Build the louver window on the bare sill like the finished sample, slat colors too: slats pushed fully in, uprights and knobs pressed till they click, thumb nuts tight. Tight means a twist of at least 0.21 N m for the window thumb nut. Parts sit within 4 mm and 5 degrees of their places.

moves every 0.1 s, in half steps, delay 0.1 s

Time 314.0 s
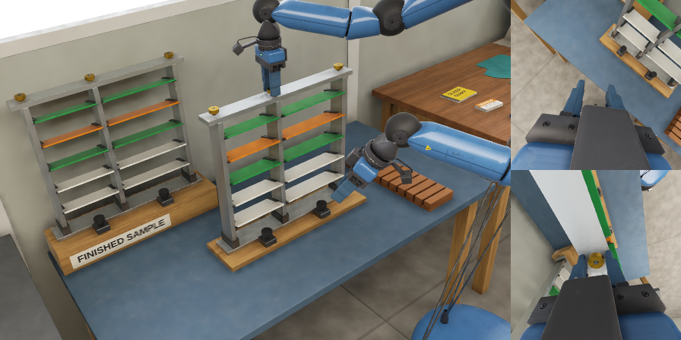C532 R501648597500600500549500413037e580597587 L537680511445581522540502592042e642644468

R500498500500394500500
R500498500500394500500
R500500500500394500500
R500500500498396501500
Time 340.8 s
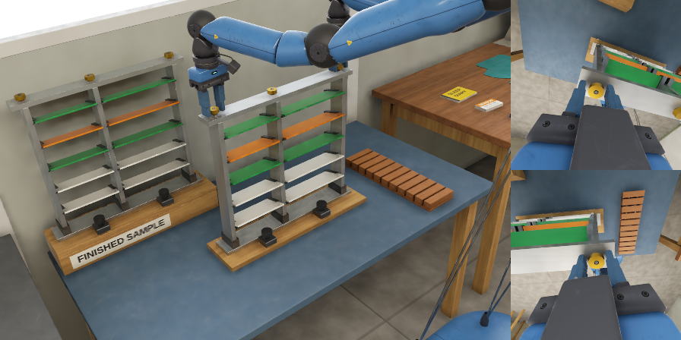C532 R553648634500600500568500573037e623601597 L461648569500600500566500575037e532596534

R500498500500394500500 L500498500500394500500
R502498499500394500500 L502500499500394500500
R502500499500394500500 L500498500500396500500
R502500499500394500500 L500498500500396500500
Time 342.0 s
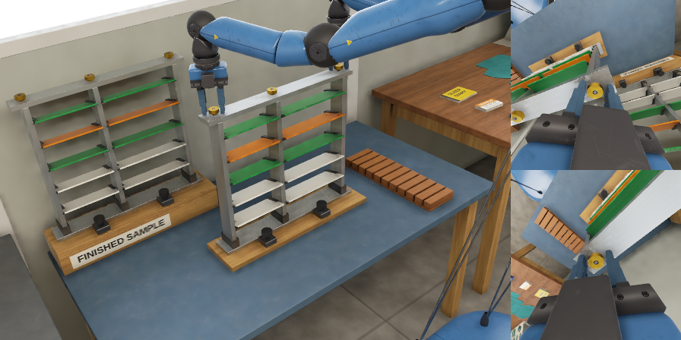C532 R553648634500600500401500489037e623601597 L461648569501600500401501487037e532595534

R502500499498402501500 L500500500498402501500
R500498500498440501500 L500498500498440501500
R500498500500480500500
hold
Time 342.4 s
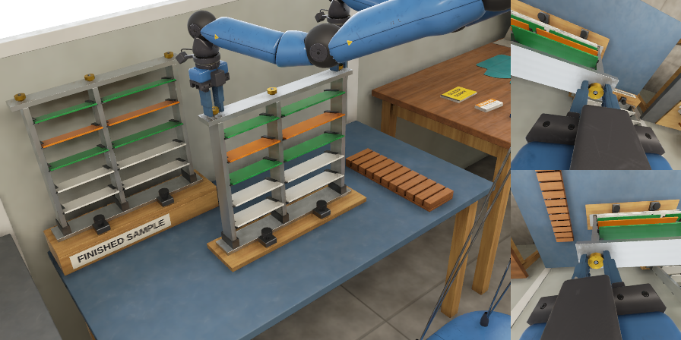C532 R553648634500600500427500432028e623601597 L461648569501600500428500430028e532595534

L500498500500500500500
hold
hold
R500498500500546500500 L500498500501544502500
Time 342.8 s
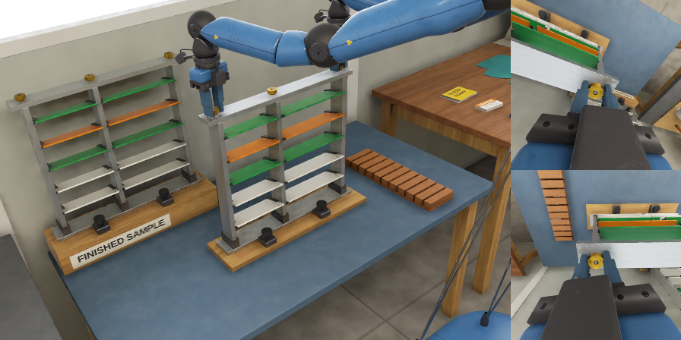C532 R553648634500600500430500429028e623601597 L461648569501600500431500428028e532595534

R500498500500590500500 L500498500501590502500
R500498500500604500500 L500498500500604500500
R500498500500604500500 L500498500500604500500
R500498500500604500500 L500498500500606500500
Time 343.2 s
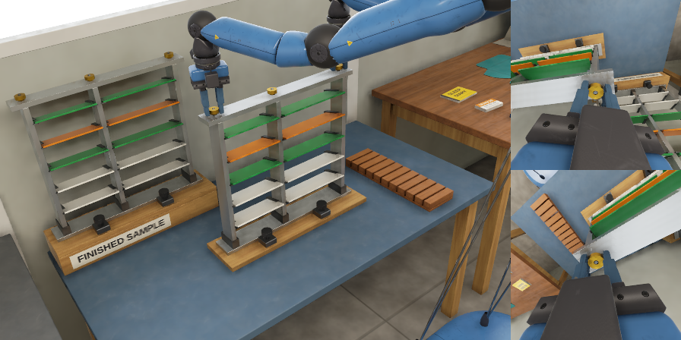C532 R553648634500600499401500486028e623601597 L461648569500600500401500483028e532596534

R499498498502606499500 L500498500500606500500
R499498498502606499500 L500498500500606500500
R499498498500604500500 L500498500502606499500
R499498498500606500500 L500498500502606499500
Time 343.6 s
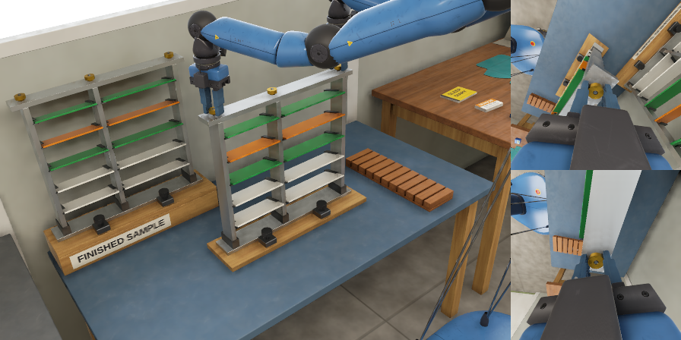C532 R553648634500600500421500562028e623601597 L461648569500600500420500560028e532596534

R499498498500606500500 L500498500500604500500
R500498500500604500500 L500498500500604500500
R500498500500604500500 L500498500500606500500
R500498500500606500500 L500498500500606500500
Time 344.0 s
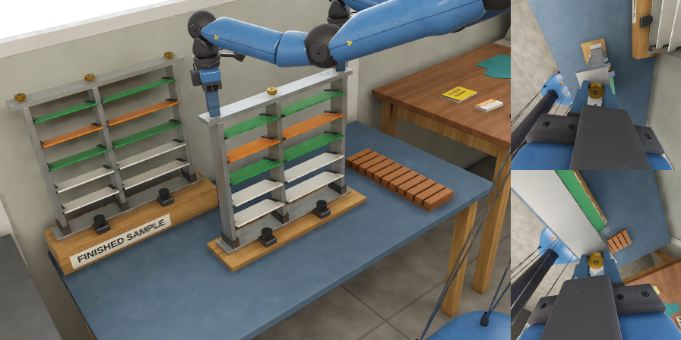C532 R553648634500600500490500600028e623601597 L461648569500600500488500599028e532595534

R500498500500606500500 L500498500500606500500
R500498500500606500500 L500498500500604500500
R500498500500606500500 L499498498500604500500
R500498500500606500500 L499498498500606500500
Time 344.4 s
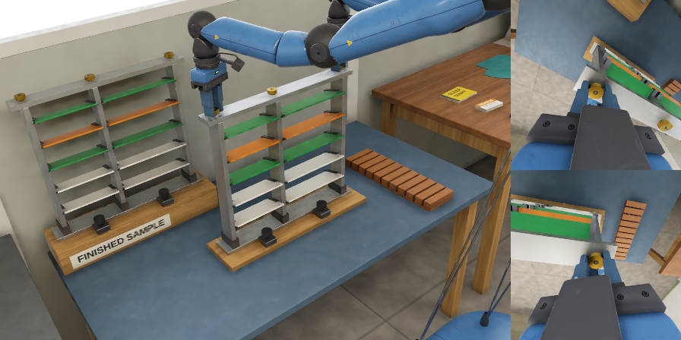C532 R553648634500600500558500581028e623601597 L461648569500600500556500583028e532595534

R500498500500604500500 L499498498500606500500
R500498500500604500500 L499498498500606500500
R500498500502606499500 L499498498500604500500
R500498500502606499500 L499498498500604500500
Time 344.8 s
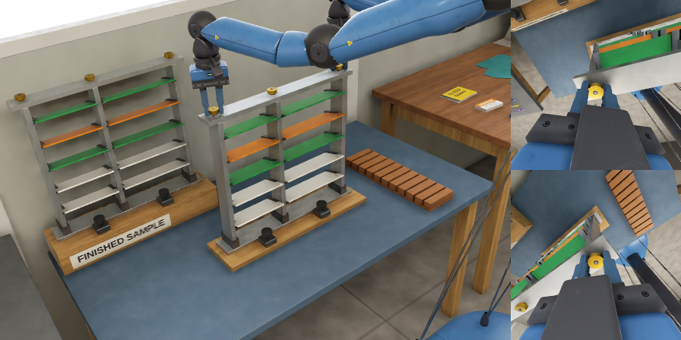C532 R553648634500600500600500504028e623602597 L461648569500600500600500506028e532596534

R500498500500604500500 L499498498500606500500
R500498500500606500500 L499498498500606500500
R500498500500606500500 L499498498500604500500
R500498500500604500500 L499498498500604500500
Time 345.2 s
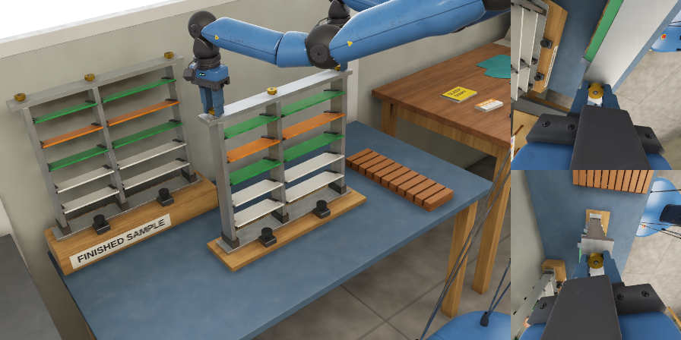C532 R553648634500600500578500438028e623601597 L461648569500600500580500439028e533596534

R500498500500606500500 L499498498500606500500
R500498500500606500500 L499498498500606500500
R500498500500590500510 L499498498500590500510
R500498500500514500509 L499498498500514500509
